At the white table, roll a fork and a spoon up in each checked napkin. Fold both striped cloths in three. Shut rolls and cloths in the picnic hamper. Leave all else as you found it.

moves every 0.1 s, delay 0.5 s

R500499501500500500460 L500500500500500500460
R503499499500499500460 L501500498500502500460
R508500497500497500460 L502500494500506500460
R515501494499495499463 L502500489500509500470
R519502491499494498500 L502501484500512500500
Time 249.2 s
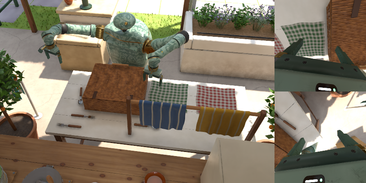C547 R336812623500600501411499545110e342783690 L523812564501600500411500545110e573751615

R520503490500494498500 L502502483500515500500
R520504490500493499500 L501503482500515501500
R521505491499493499500 L501505482499515501500
R520507491499493498500 L501506482499515500500
R519508491499493498500 L500506481499514500500
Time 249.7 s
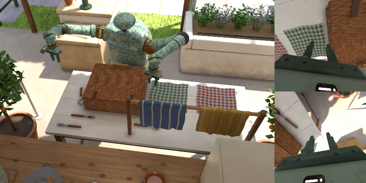C547 R340812621500600500409500541040e342783689 L524812560501600500416500554040e573752613

R519509491499493498500 L498507481500514500500
R519509491499493498500 L498508481500515500500
R518510491499493499500 L498508481499515500500
R518512491500493499500 L498509481499514501500
R518512491499493498500 L498510481499514501500
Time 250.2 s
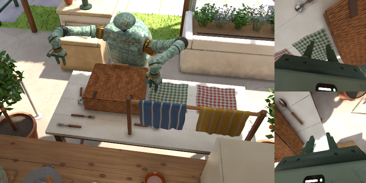C547 R351816615503600500404503528040e343786684 L524815550500600500434500575040e571757606

R518513491499493498500 L498511480499515500500
R517513491499493498500 L497512480499515500500
R516514491499493498500 L496514480499514500500
R516517492499493498500 L496516479498514500500
R516521492499494498500 L495521479497514500500
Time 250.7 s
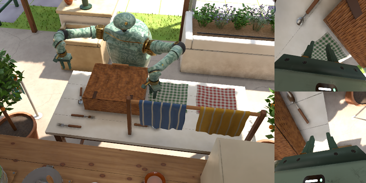C547 R362822610506600499401506515040e344790678 L523820539500600501457499591040e566761598

R515525492499495498500 L493527480497513500500
R514527492499495498500 L491530481497512500500
R512527493499495498500 L491531482497511500500
R511527494499496499500 L491531484497510501500
R510526494499496499500 L491530485497509501500
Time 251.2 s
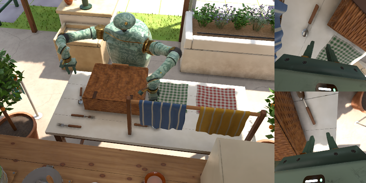C547 R371831605510600499400510502040e346796673 L521828527500600499484501599040e560767590

R508521495499497499500 L492524488497508500500
R505514497499498499500 L494516492498505500500
R503507500 L498508496499502500500
hold
L500500501
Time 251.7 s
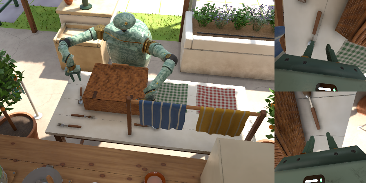C547 R378846601513599499401512492040e348805669 L517845517499600495506505600040e553776582

hold
hold
hold
hold
L500498501
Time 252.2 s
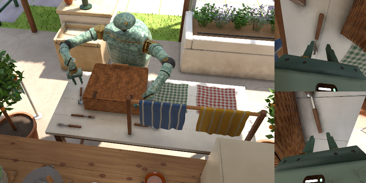C547 R380852599514599498401514490040e348810668 L515852514499600493513507599040e549780580

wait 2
R501499500500499500494 L500500500500501500494
R502501496 L497502498
R504504492 L494504496
R505508487 L491508493
R506511485500500501500 L489511492
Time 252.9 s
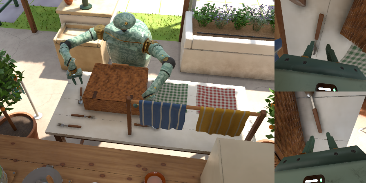C547 R380852599514599498401514490040e348810668 L515851514499600493513507599040e550780580

R506514487 L491515493501499500500
R504517491500500501500 L494518495
R502518495 L497520498
R501517499 L499518500
R500513501 L500514500
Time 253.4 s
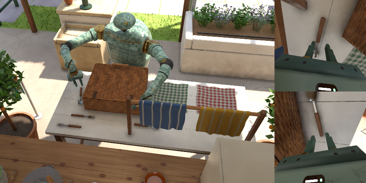C547 R382854595514599498402513489034e350810665 L512854512499600494514506599034e546782578

R500508501 L500509500
R500503500
hold
hold
R500500501
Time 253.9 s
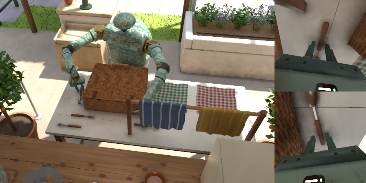C547 R383863591512599499401512489034e354815661 L510863510500600495513505599034e540788575

R500501501 L501502501
R500502500 L500503501
R500499500 L500499500
hold
hold
L501499501
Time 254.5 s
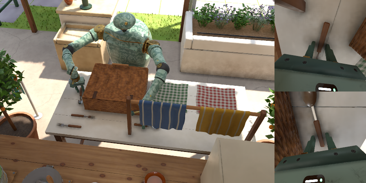C547 R383865592512599499401512489034e354816661 L510866510499600494513506599034e540789575

hold
hold
hold
L501500501502500501500
R500500501 L503500500504500502500
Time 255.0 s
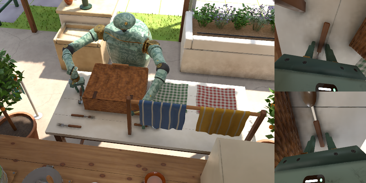C547 R383865592512599499401512489034e354816661 L510866510500600495513505599034e540789575

R500501500 L503501500505500502500
R500502500499501501500 L502502500505500502500
R500499501500500500500 L500499500500500500500
R500499501
R501499500500500500500
hold
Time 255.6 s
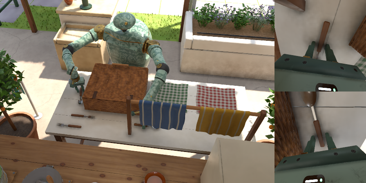C547 R383865592512599499401512489034e354816662 L510866510498600497513503599034e539790575

L500499501
hold
hold
R500501500
R500503500
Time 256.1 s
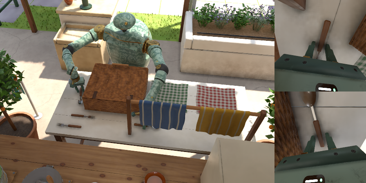C547 R383865592512599499401512489034e354816662 L511866510497600500513501599034e538791574

R500499501
hold
hold
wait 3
R500500500499500500492 L500499501500500500492
hold
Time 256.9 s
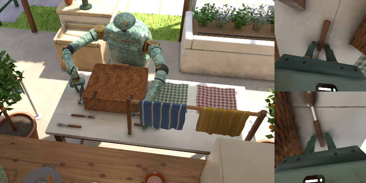C547 R383865591512599499401512489034e354816661 L511866510497600500513501599034e539791574

R500499501500500500492 L501498500500500500492
hold
R501499501500500500492 L500499501500500500492
hold
R500500500500500500493
L500500500
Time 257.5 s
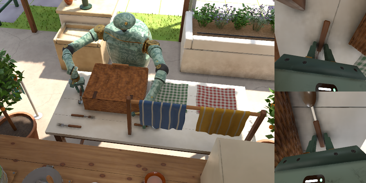C547 R383866591512599498401512489019e354817662 L511866510497600500513501599018e539791575

L500500500500500500494
hold
hold
hold
hold
hold
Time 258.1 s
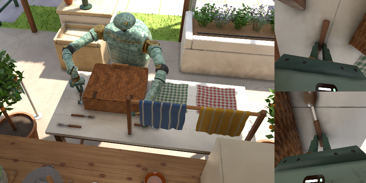C547 R383865591512599498401512489015e354816662 L511866510497600500513501599015e539791574

hold
R499491501 L503492501
R499482502 L506482502500500499500
R498473503 L511472504500501498500
R497470503500500501500 L516467508500502498500
R497472503500500502500 L520469513500502499500
R497478504501500503500 L523473518500503499500
R497482504501500503500 L523477522501503499500
R497484504 L522479526501503500500
R497485504500500502500 L520482529501503500500
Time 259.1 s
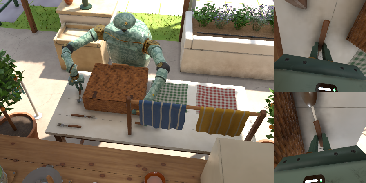C547 R382859592512599498401512489015e353813662 L513859510499600500513501599015e541787576

R498486504501500503500 L519485532501504500500
R499487503501500503500 L516487535501505500500
R500487502500499502500 L513489537500505500500
R501488503500499502500 L510491538501506499500
R502490502500499502500 L509492538501506499500
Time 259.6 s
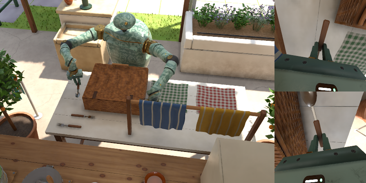C547 R380847593508600499401508489015e352805662 L524845520500600499518501598015e558778584

R503491501500500502500 L509494538501505500500e526518520
R503492501500500502500 L509495539501505500500e525524520
R504493501 L508496538501505500500e521526518
R503495501500499501500 L507498535501505499500e517528515
R503496501 L505499527501504499500e511524510
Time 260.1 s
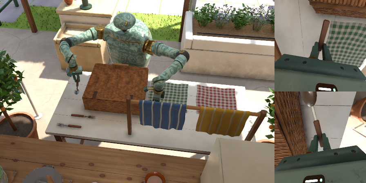C547 R380840595504600500401504488015e352799662 L532838539500600499527501596015e576778597

R502498501500500501500 L503499518
L501500509
hold
hold
hold
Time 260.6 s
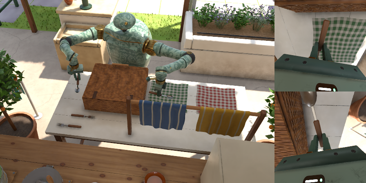C547 R381836595501600500401501488015e353796661 L536836559500600499537501593015e589791607

R501496501 L501497501
R501489501e502490502 L501490501e501486503
R501481501e505480504 L501481501e501468506
R501475502e506473505 L501474502e501452509
R500474502e506474504 L500474502499500501500e499447510
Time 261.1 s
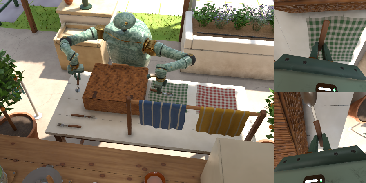C547 R382836595500600500401500488015e353796661 L536836563500600500538500592015e591796609

R500477500e506476503 L500477500e498449510
R500480500e506477503 L500479500500500500500e495451508
R500482500e505479503 L500481500e494455506
R500483500e505480503 L499482500e493457505
R500487500e505482502 L499486499e493461503
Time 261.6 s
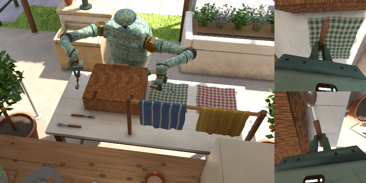C547 R382826596500600500401500488015e355788662 L537827564500600500538500592015e591783611

R500494499e504489501 Le493472501
hold
R500501500
L500499500
hold
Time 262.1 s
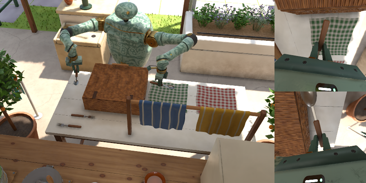C547 R382817596500600500401500488015e358775663 L537817564500600499538500592015e588756615

hold
B500500503
B500499510
B501499519
B501498526
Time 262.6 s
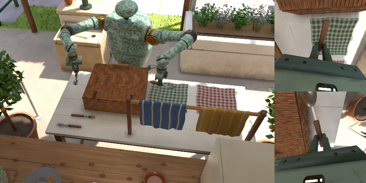C547 R382816595500600500401500488015e359773663 L536816563500600499538501592015e586750615

B501498533
B501497541
B502497548
B502497554
L500499500501500500500 B502496559
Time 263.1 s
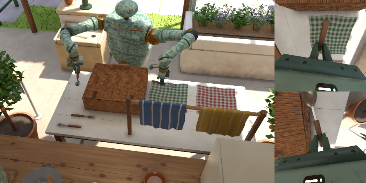C547 R385816592500600500401500485015e360773660 L540816565500600499536501593015e589750618

B502496565
B503496569
B503495573
B503495577
B503495580
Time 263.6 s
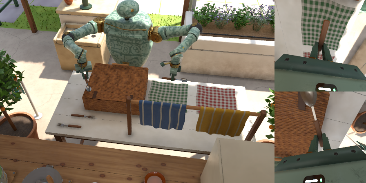C547 R405816576500600500406500467015e367773640 L562816578500600500518500598015e599750637

B503495581
L500500501 B502495581
B503495581
B503495582
B503495581
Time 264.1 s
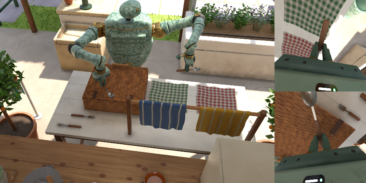C547 R435816560500600500417500444015e384773611 L587815601500600500493500600015e609749670

B503495579
B503495575
B502495572
B502496568
B502496563
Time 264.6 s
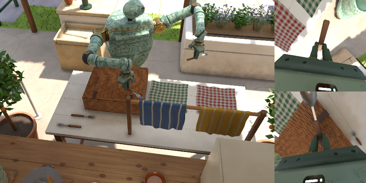C547 R482816552500600500441500420015e413773585 L611816642500600500460500591015e609749710

B502496557
B502497552
B502497545
B501497539
B501498531
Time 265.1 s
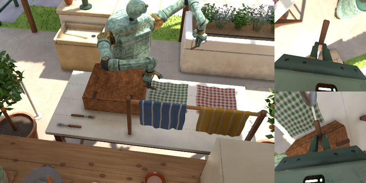C547 R520815557500600500465500406015e446773570 L619816680500600500436500577015e598749745

B501499523
B501499516
B500499508
hold
hold
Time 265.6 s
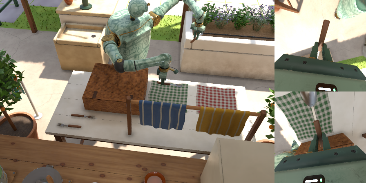C547 R542816566500600500482500402015e469773565 L619816704500600500423500564015e586749766

hold
hold
R501504506
R501510513
R503517519
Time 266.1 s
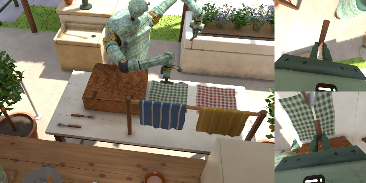C547 R547815569500600500486500401015e475773564 L618816709500600500421500561015e582749771

R504521522
R504523522
R503525521
R503526520
R503527519501499500500
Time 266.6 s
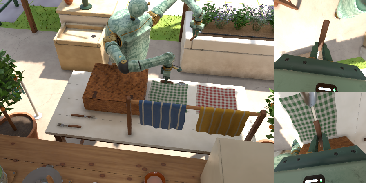C547 R548818571500600499486499401015e476774564 L618816709500600500421500561015e582749771

R503528518
R503529516
R502529513
R502530512
R502531511
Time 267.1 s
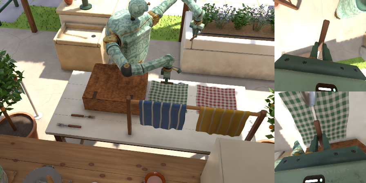C547 R550833584500600500486500401015e479783566 L618816709500600500421500561015e582749771

R502532509
R501531506
R500528503
R500521501
R500513500
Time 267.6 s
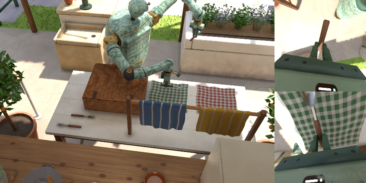C547 R551849592500600500487500401015e482795569 L618816709500600500421500561015e582749771

R500506500
hold
hold
R499500500500500500500
hold
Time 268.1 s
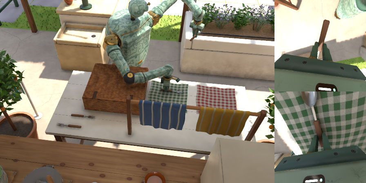C547 R552864594500600500487500401015e482808573 L618816709500600500421500561015e582749771

hold
R500500501500500500519
R500501501
hold
hold
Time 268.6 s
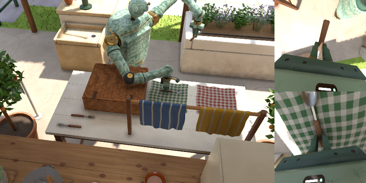C547 R552865594500600500487500401015e482809573 L618816709500600500421500561015e582749771

hold
R499488500
R499474500
R498462497500500501500
R496456494
R490455489
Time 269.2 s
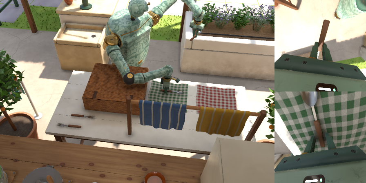C547 R552866594500600500487500401034e482809573 L618816709500600500421500561015e582749771

R483457483
R475463479
R470468477
R466473476
R463477475
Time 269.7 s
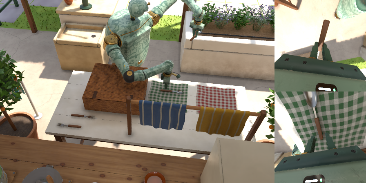C547 R552853593500600500487500401034e482800570 L618816709500600500421500561015e582749771

R460484475
R458490476499500501500
R456494477
R455497479
R453498480
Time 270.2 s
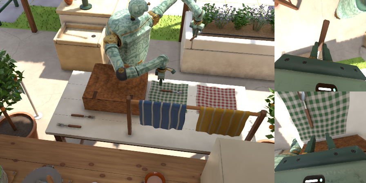C547 R538831582500600500487500401034e469789562 L618816709500600500421500561015e582749771

R453498482
R453498483
R453499483
R453499484
R452499485
